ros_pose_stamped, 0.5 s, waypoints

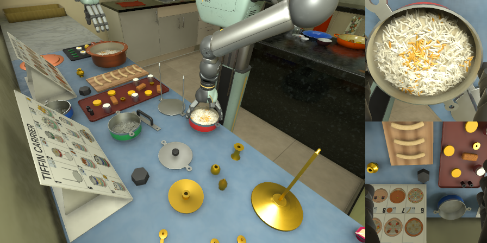R 553 -397 1198, 0 0 -100, 0 100 0, 126, tips 0 -75 145, 23 74 147, 0 74 147, -23 74 147. L 409 207 918, 0 0 -100, 77 -64 0, 126, tips 0 73 145, 23 -73 146, 0 -77 145, -23 -74 146. Base. Camera 937 600 1456, -53 -53 -67, -72 69 2
right_pose: {position: {x: 0.5534, y: -0.3971, z: 1.1981}, orientation: {x: 0.000, y: -1.000, z: -0.001, w: 0.001}}
right_gripper: {position: 0.1261}
right_thumb: {thumb_x: 0.0000, thumb_y: -0.0753, thumb_z: 0.1451}
right_index: {index_x: 0.0230, index_y: 0.0736, index_z: 0.1467}
right_middle: {middle_x: 0.0000, middle_y: 0.0736, middle_z: 0.1467}
right_ring: {ring_x: -0.0230, ring_y: 0.0736, ring_z: 0.1467}
left_pose: {position: {x: 0.4088, y: 0.2071, z: 0.9178}, orientation: {x: 0.904, y: 0.427, z: -0.002, w: 0.002}}
left_gripper: {position: 0.1261}
left_thumb: {thumb_x: 0.0000, thumb_y: 0.0730, thumb_z: 0.1453}
left_index: {index_x: 0.0230, index_y: -0.0733, index_z: 0.1459}
left_middle: {middle_x: 0.0000, middle_y: -0.0767, middle_z: 0.1445}
left_ring: {ring_x: -0.0230, ring_y: -0.0741, ring_z: 0.1456}
base: {forward: 0.0000, left: 0.0000, turn_left: 0.000}

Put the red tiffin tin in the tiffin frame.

right_pose: {position: {x: 0.5535, y: -0.3969, z: 1.1982}, orientation: {x: 0.000, y: -1.000, z: -0.001, w: 0.001}}
left_pose: {position: {x: 0.4172, y: 0.2068, z: 0.9614}, orientation: {x: 0.904, y: 0.427, z: -0.002, w: 0.001}}
left_gripper: {position: 0.1161}
left_thumb: {thumb_x: 0.0000, thumb_y: 0.0470, thumb_z: 0.1514}
left_index: {index_x: 0.0230, index_y: -0.0599, index_z: 0.1509}
left_middle: {middle_x: 0.0000, middle_y: -0.0577, middle_z: 0.1505}
left_ring: {ring_x: -0.0230, ring_y: -0.0581, ring_z: 0.1506}
